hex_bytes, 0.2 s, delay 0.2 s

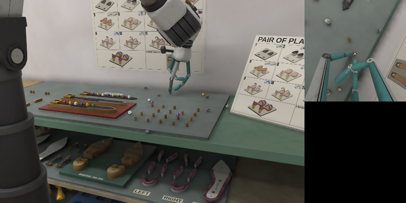R 75 320 1214, -24 93 28, 36 -19 92, 40, tips 0 -18 200, -38 -22 123, -15 9 200. Base. Camera 361, -1 30 95, 100 3 0

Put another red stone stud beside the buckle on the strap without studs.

7F77FE82E800800800C57800800800800800800800800800800800800
